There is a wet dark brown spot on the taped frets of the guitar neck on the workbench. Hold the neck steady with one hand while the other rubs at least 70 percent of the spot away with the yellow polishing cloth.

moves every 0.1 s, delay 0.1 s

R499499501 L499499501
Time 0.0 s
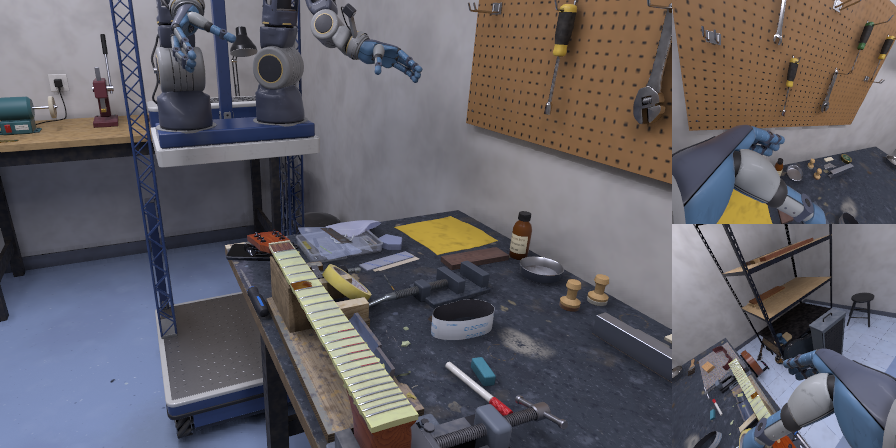C522 R443512486578550462443531424081t513490603i518589604m503590605r489590602e395440589 L534526534530549418407497464081t513510603i518411604m503411605r489410602e467441605

Lm500501500
Li498500500m500516499r500509501
Li496500500m500537488r500536496
Li496500500m501548468r502554473
Li497500500m502537463r502546457
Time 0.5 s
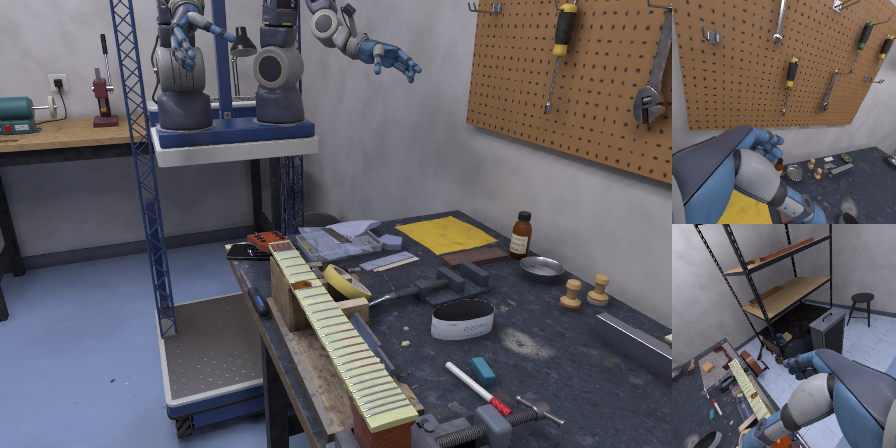C522 R443512486578550462443531424081t513490603i518589604m503590605r489590602e395440589 L534526534530549418407497464074t513510603i515411604m503437600r489432602e467441605

Lm502517472r502523461
hold
Lm500502494
Rt500501500i500499500m500499500r500499500 Lm500500496r500499496
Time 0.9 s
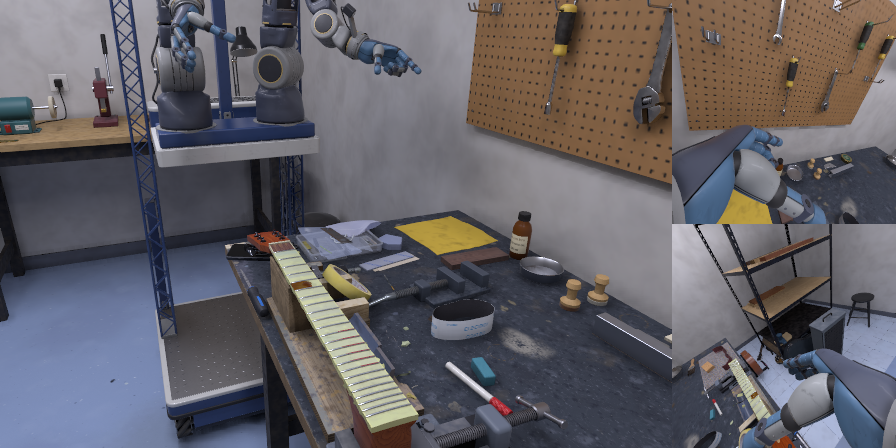C522 R443512486578550462443531424081t513490603i518589604m503590605r489590602e395440589 L534526534530549418407497464061t513510603i513411604m505463566r491467559e467441605

R502504500t500511501i500489501m500489500r500489500 L504505502500501500500r500499496
R506512499499501502500t500505501i500497501m500498500r500494500 L512514503501502500500
R511521497498502503500t500507501i500494501m500496500r500496500 L520525504502503500500m500500499
R513529494497502504500t500504500i500496500m500495500r500496500 L526534505503504500500
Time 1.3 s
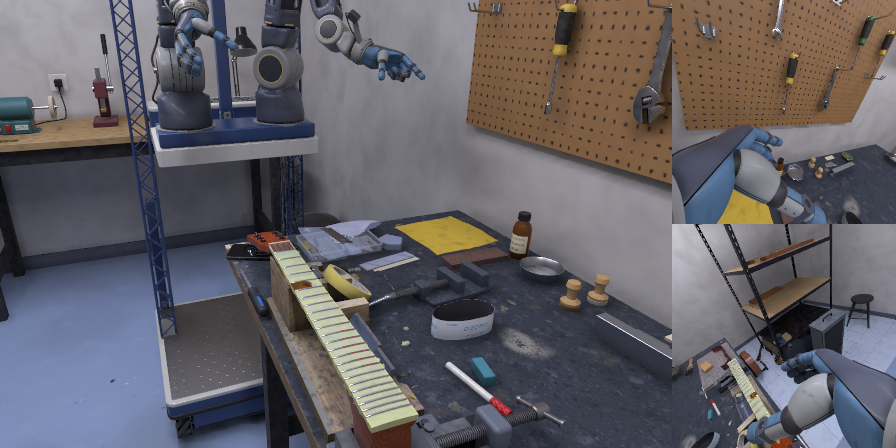C522 R445516485576551461442529424075t513496604i518583606m503584605r489582602e397440587 L538530534528550418406497466061t513511603i513411604m505463563r491466555e472442604

R516533493497502505500t500505501i500497500m500497500 L526539508503505500500
R516534493497502505500t500502500i500498499m500495500 L522541513503506500500
R515534494496502505500t500503500m500499500 L519543516503506500500
R515533494496502504500t500507500i500497500m500498500 L518543518503505500500
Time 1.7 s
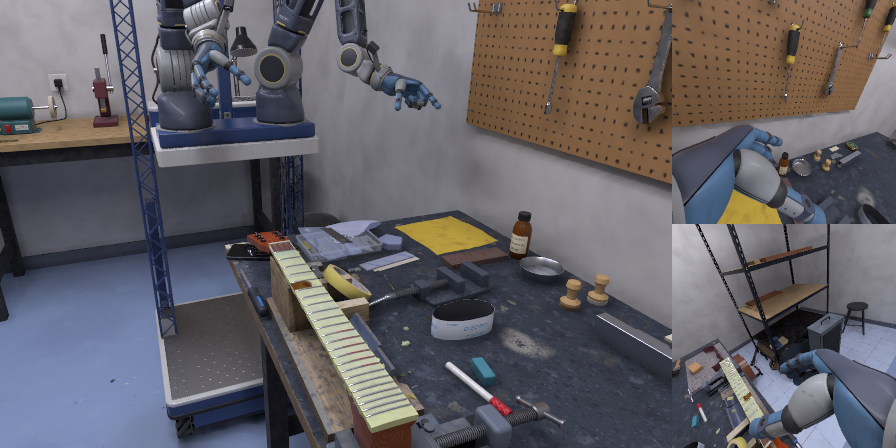C522 R451531481571555456438521425066t513501605i518579605m503580605r490579602e404442572 L548548538522554419404499473061t513511603i513411604m505463562r491466555e496450600

R515534494497503504500t500501500i500499500 L518543517503505500500e551534506
R515534494497503504500t500498500 L519544516503505500500e548537509
R515534493497502505500i500501500 L520544515503505500500
R514534493497502505500 L519544513504505500500
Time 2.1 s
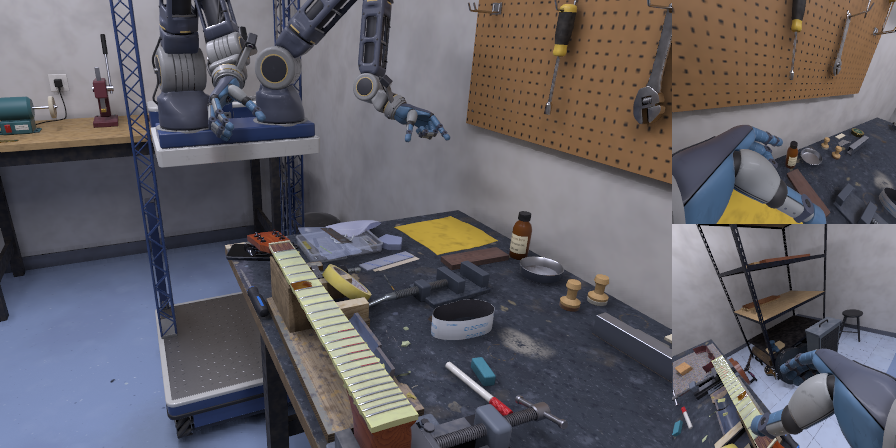C522 R458546478566557451434513426063t513502605i518577605m503579605r490579602e414449555 L557568545515558420402499481061t513511603i513411604m505463562r491466555e519464603

R514534494497502505500 L519543512504506500500
R513535495497503504500e526529468 L519544511503506500500
R512535495497503504500 L518545511503505500500
R512536495497502505500 L516545510504505499500
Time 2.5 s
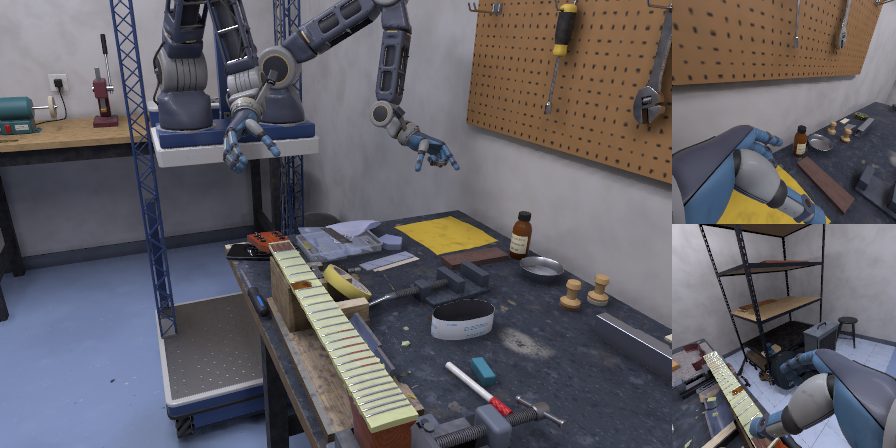C522 R464562475560559446430505429065t513501605i518578605m503579605r490579602e426460541 L565589550508562422401500490061t513511603i513411604m505463562r491466555e534482606

R511536495497502505500 L515546509504505499500
R510536495497502504500 L514547508503505500500
R509536496497502504500 L512547507503505500500
R507537498497502505500 L509547505503505500500
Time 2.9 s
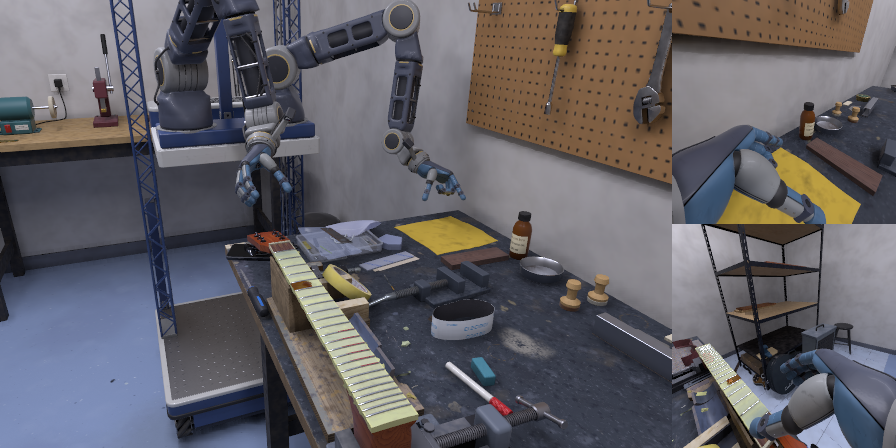C522 R469579472554561441428497431065t513501605i518578605m503579605r490579602e438475531 L572610554502566425400501498061t513511603i513411604m505463562r491466555e543500608

R504533499497502504500 L505541503503505500500
R502524499497502503500 L503532502503503500500
R501514500 L501519502502502500500
hold
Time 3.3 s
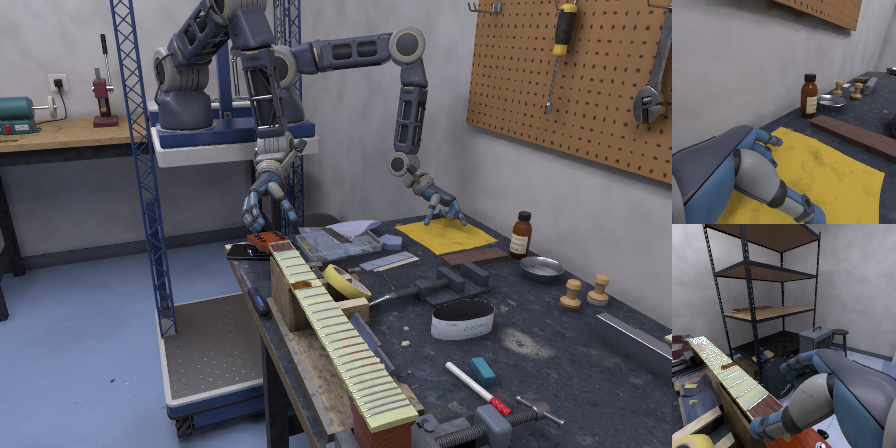C522 R471592471548561437426490433065t513501605i518578605m503579605r490579602e447489527 L574627555498569428400501504061t513511603i513411604m505463562r491466555e547516608

hold
hold
R499499501 L499499500
hold
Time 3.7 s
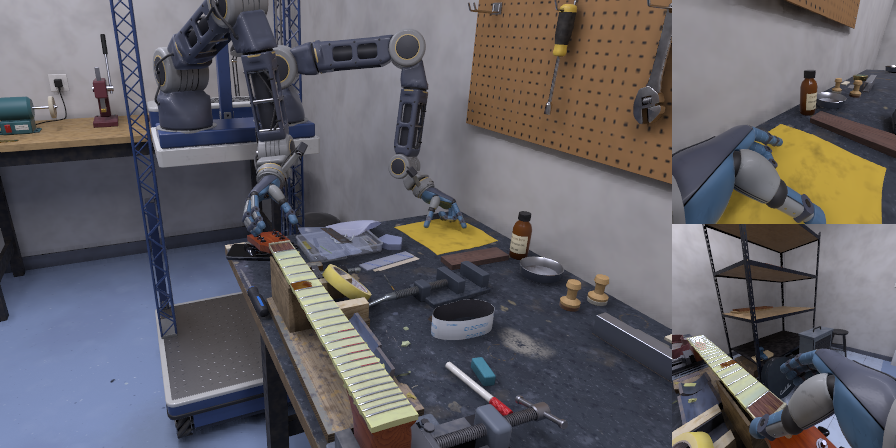C522 R471592471548561437426490433065t513501605i518578605m503579605r490579602e448491526 L574627555497570428400501505061t513511603i513411604m505463562r491466555e547518608

hold
R498498501 L499498500
hold
hold
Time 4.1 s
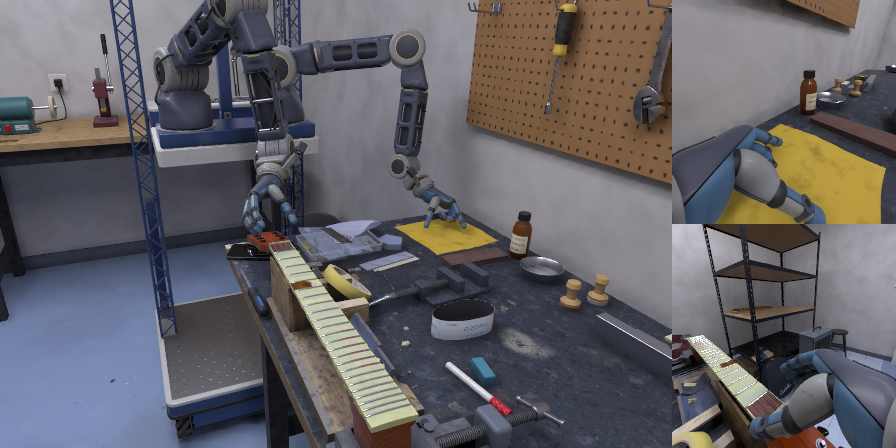C522 R471592471548561437426490433065t513501605i518578605m503579605r490579602e448490526 L574627555497570428400501505061t513511603i513411604m505463562r491466555e547518608

hold
L499500501
L499502501
L499504501
